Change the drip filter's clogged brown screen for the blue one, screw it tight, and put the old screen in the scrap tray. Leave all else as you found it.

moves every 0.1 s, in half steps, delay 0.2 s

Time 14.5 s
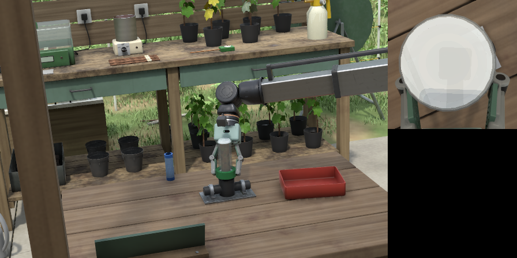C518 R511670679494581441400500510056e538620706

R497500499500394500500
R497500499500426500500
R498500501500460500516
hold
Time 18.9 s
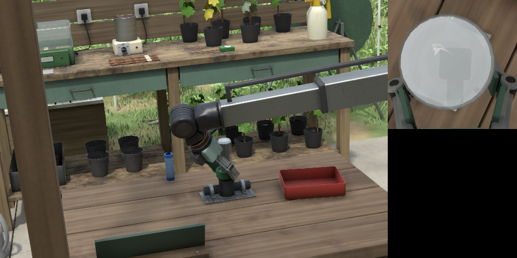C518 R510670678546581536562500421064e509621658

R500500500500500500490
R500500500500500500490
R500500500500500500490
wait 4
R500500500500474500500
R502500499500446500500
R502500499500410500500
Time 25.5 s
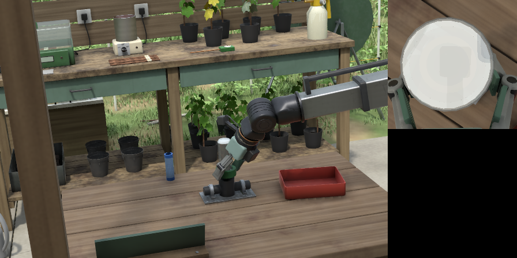C518 R511669678461582543574500567072e560619656

R497498499503644501500
R497498499502644499500
R497500499500644500500
R496500500499632498500
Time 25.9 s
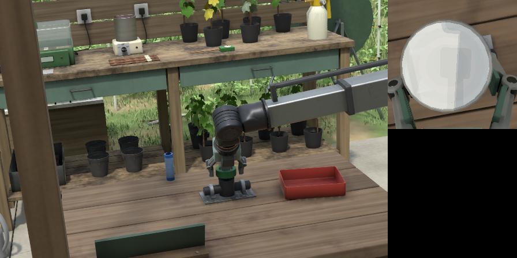C518 R511669678503581558600500495072e537620647

R496498502499612498500
R498498501501580497500
R500498500501546497500
R500500500499522498460
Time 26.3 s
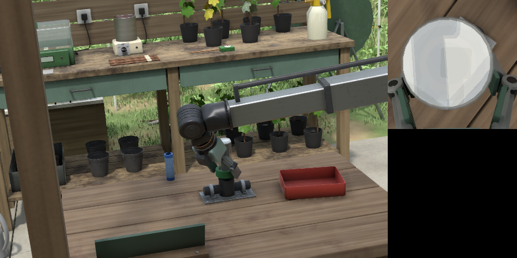C518 R510669678540581542572500431072e514620653

R500500500500508500460
R500500500500502500460
R500500500500500500460
R500500500500500500460
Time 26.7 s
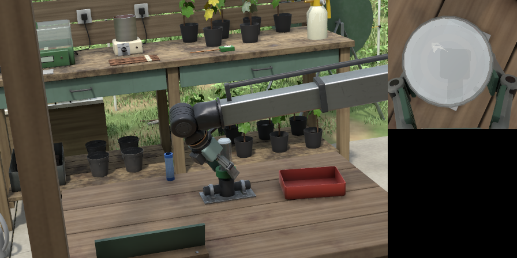C518 R510669678546581536561500421063e509620658

R500500500500500500490
R500500500500500500490
R500500500500500500490
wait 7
R500500500500474500500
R502500499500446500500
R502500499500410500500
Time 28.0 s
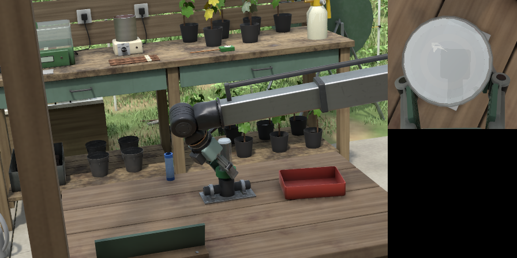C518 R510669678546581536561500421057e509620658

R502500499500384500500
R502500499500368500500
R503500501500362500500
R503500501500360500500
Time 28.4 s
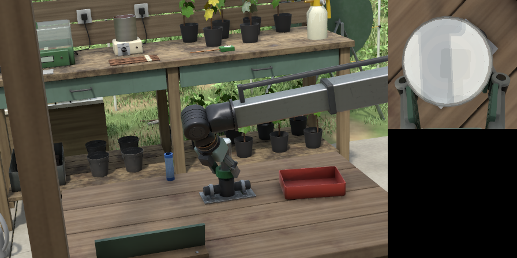C518 R510669678528581552588500453057e519620650

R503500501500360500500
R503500501500360500500
R504500503500364500500
R502500504500374500500
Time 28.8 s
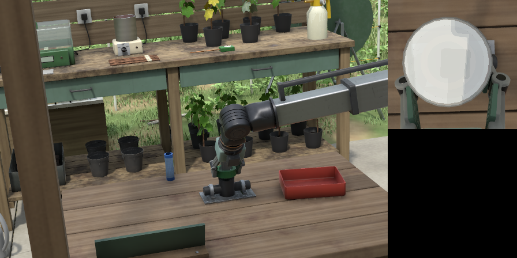C518 R511669678483581556596500529057e545619648

R502500504500386500500
R502500504500396500500
R499500503500400500500
R499500503500402500500
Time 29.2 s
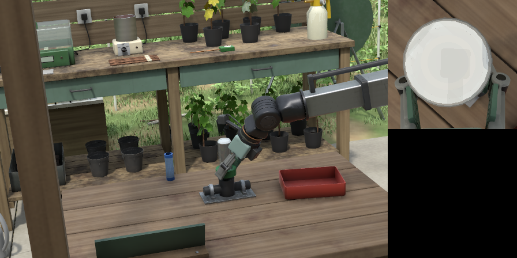C518 R511669678452581534558500582057e565619661

R499500503500402500500
R499500503500400500500
R499500503500398500500
R499502503500390500500
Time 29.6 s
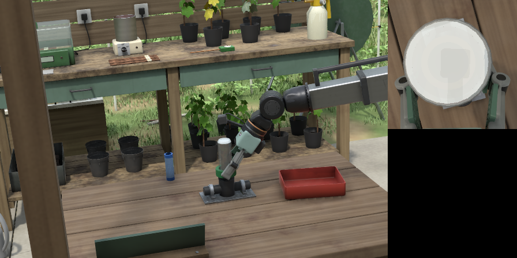C518 R511669679441581498497500600057e569619677

R499502503500378500500
R496500502500368500500
R496500502500362500500
R496500502500358500500
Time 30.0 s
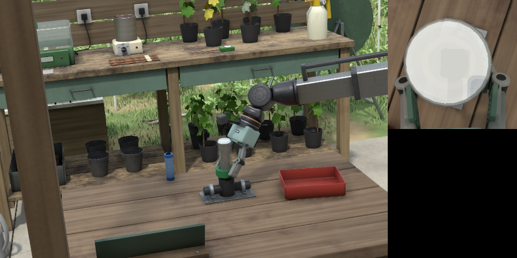C518 R511669679450581469448500585057e562619694

R496500500500358500500
R496500500500358500500
R497500499500358500500
R497500499499368498500
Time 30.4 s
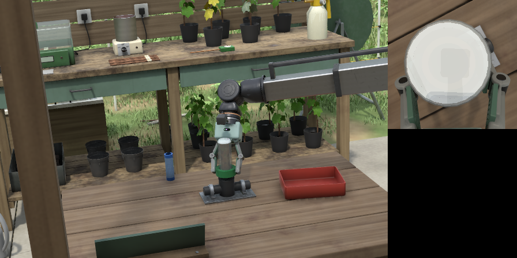C518 R511668679492581442401500514057e540619706

R497500499499388498500
R497500499499420498500
hold
R500500500499480498515
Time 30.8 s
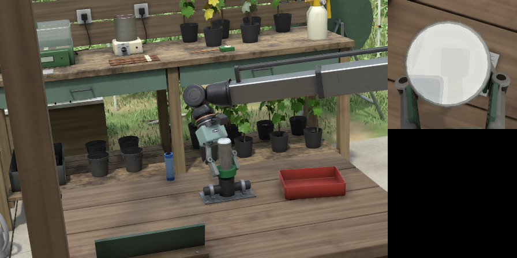C518 R510668679529581450414500449057e516619701

hold
R500500500
hold
hold
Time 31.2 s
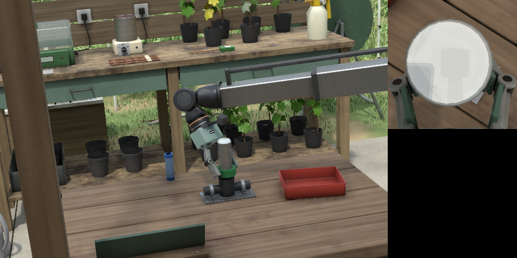C518 R510669679542581459431500428073e511620698

hold
R500500500500526500500
R500500500500554500500
R503500501500590500500
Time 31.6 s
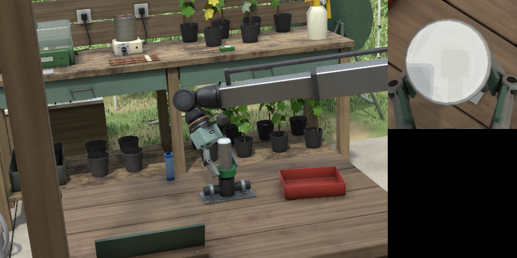C518 R510668679543581459431500428072e511620698

R504500503500616500500
R504500503498632501500
R504498500498638501500
R504498500498642501500
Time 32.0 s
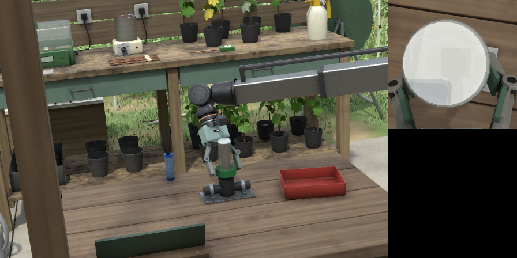C518 R510669679518581445405500470072e522619704

R504498498498642501500
R503498501500644500500
R502498499501640502500
R502498499501630502500
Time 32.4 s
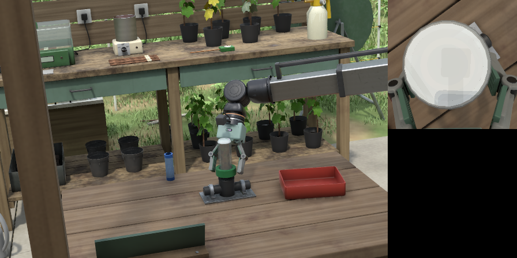C518 R511669679473581448412501547072e547619704

R504498498500620504500
R501498497500610504500
R500498496501604502500
R500498496501600502500
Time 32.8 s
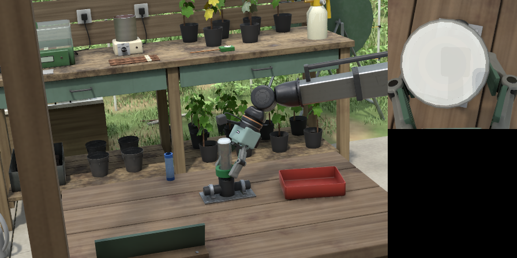C518 R512669679446582480466500594072e566619688

R498498496501600502500
R498498496501600502500
R498498496501602502500
R497498499501610502500
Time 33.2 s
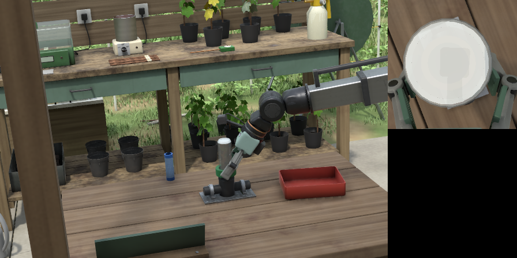C518 R512669678443581513521500598072e569619672

R497498499501620502500
R496498500501630502500
R496498500501638502500
R497498499503642501500
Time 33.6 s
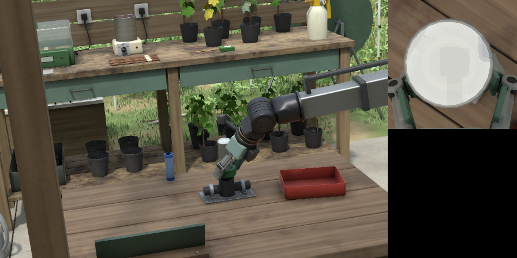C518 R511669678458582539568500573072e560619656

R497498499502644499500
R497498499502644499500
R497500499502644499500
R498500501501632497500
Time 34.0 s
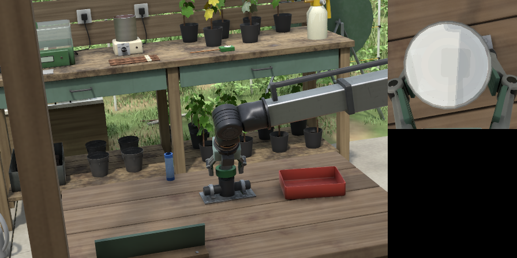C518 R511669678497581558600500505072e537619647

R498500501499612498500
R498498501499580498500
R498498501499546498500
R500498500499522498460
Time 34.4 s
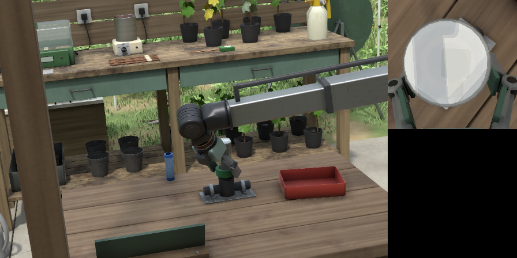C518 R510669678540581542572500431072e514620653

R500500500500508500460
R500500500500502500460
R500500500500500500460
R500500500500500500460
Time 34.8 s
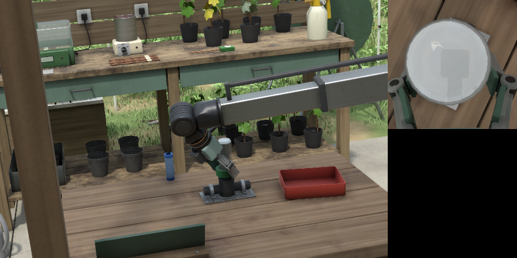C518 R510668678546581536562500421063e509620658

R500500500500500500490
R500500500500500500490
R500500500500500500490
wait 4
R500500500500474500500
R502500499500446500500
R502502499500410500500
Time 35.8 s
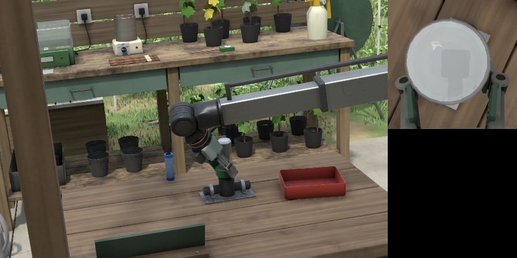C518 R510668678546581536562500421056e509619658

R502500499500386500500
R503500501500368500500
R503500501500360500500
R503502501500358500500
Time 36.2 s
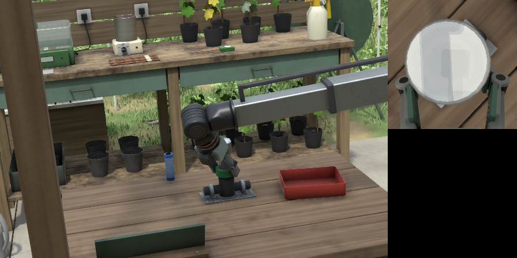C518 R510668678532581549583500445056e519619650

R503502501500358500500
R503502501500360500500
R502502504500364500500
R502502504500374500500
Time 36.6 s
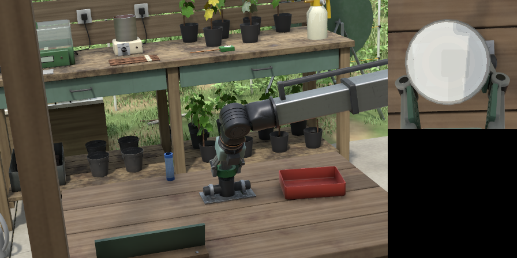C518 R511668678483581556596500529057e545619648

R502502504500386500500
R502502504500396500500
R500502504500400500500
R500502504500402500500
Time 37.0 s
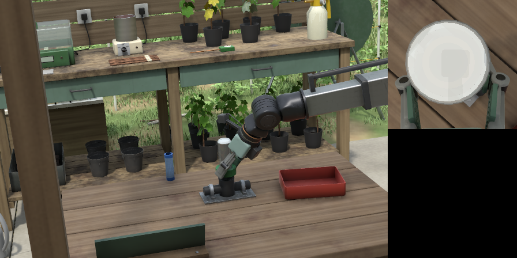C518 R511668678449581530551500586057e565618661

R499502503500402500500
R499502503500400500500
R499502503500398500500
R499502503500390500500
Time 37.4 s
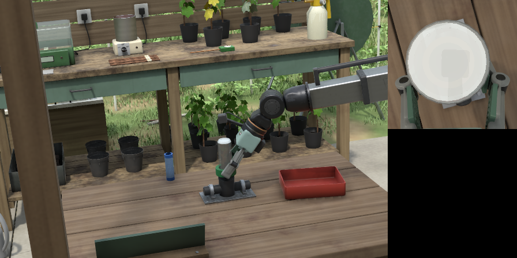C518 R512668678441581502504500600056e569618677

R497502504500378500500
R496502502500368500500
R496502502500360500500
R496502502500358500500
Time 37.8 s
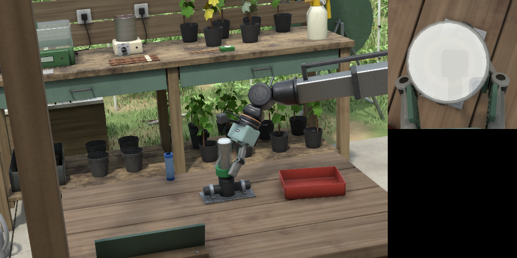C518 R511668679450581469448500585056e562618694

R496502500500358500500
R496502500500358500500
R497502499500358500500
R497500499500368500500
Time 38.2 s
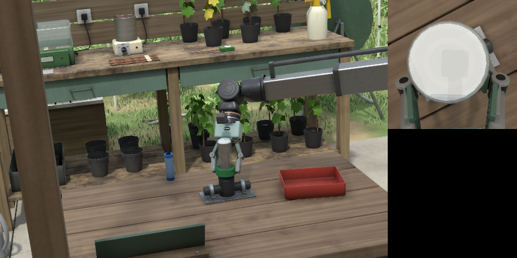C518 R511668679492581442401500514056e540619706

R497500499500388500500
R497498499500420500500
R500498500499454498500
R500496500
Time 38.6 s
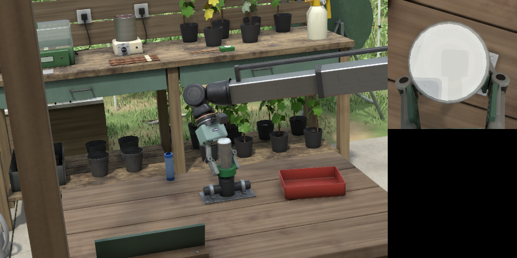C518 R510668679533581452417500443056e516619702

hold
R500498500500498500500
hold
hold
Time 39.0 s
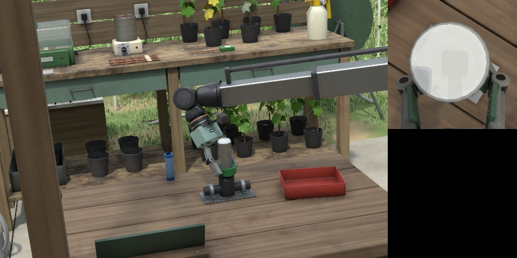C518 R510667679542581459430500428056e511619698

hold
R500504500500500500514
hold
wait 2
R500498500501500502500
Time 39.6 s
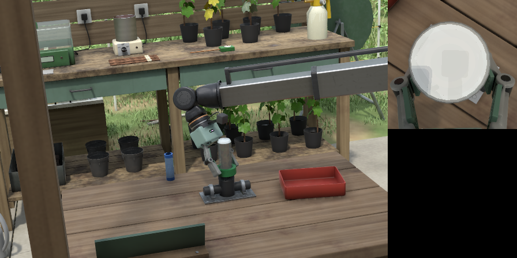C518 R510668679542581459431500428071e511619698

R500488500509500509500
R500476500520500519500
R501460497532500533500
R504448498541500541484
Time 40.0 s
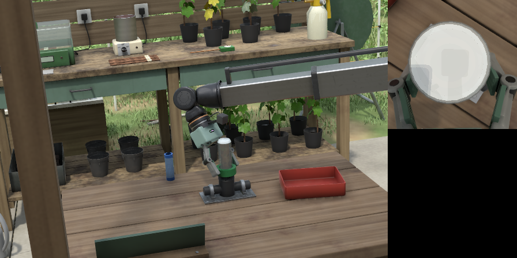C518 R510667679541582460431500428071e511618697

R504440498547500547500
R504438498548500549500
R502446499542500543500
R502456499534500536500
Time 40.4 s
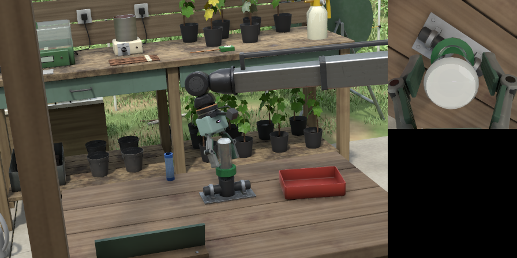C518 R511660679523595478431500428071e522605688

R499472498521498522500
R500486500511498512479
hold
R500500500501500502500
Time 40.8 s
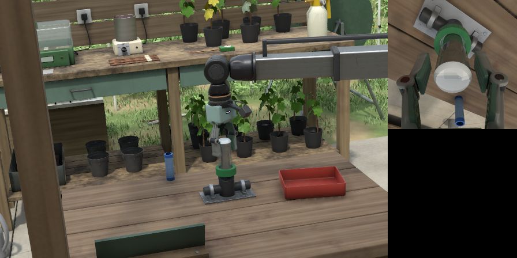C518 R511653679503600497430500428055e535595677

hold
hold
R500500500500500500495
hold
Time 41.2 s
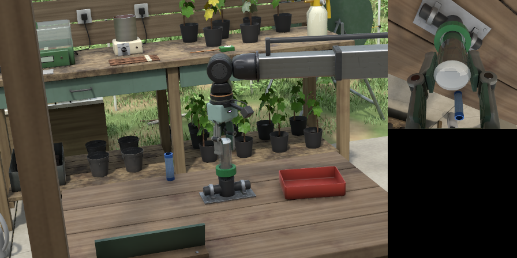C518 R511652679500600500431500428038e536595676

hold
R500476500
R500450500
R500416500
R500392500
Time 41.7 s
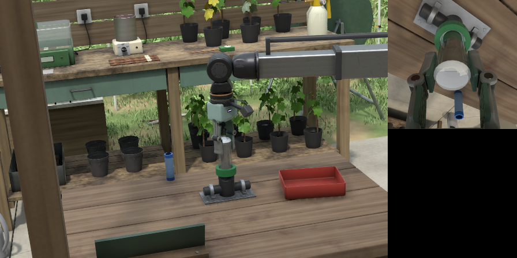C518 R511650679500600500431500428038e536594676

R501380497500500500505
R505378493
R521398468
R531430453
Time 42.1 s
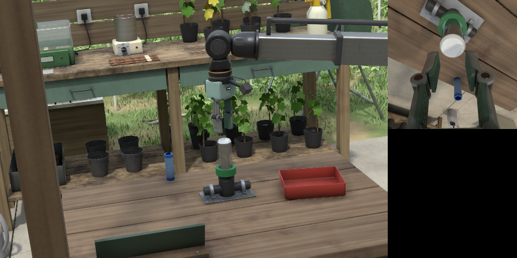C518 R511633678500600500431500428033e536581676

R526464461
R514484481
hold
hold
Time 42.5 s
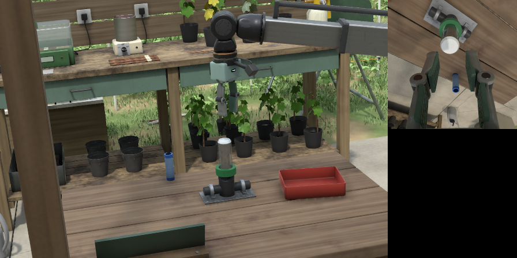C518 R515621673500600500431500428033e539569671

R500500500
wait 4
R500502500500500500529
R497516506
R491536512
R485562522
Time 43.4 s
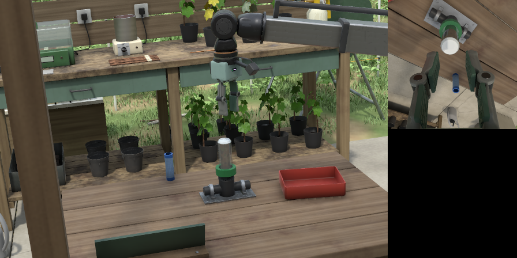C518 R515621672500600500431500428033e540568671

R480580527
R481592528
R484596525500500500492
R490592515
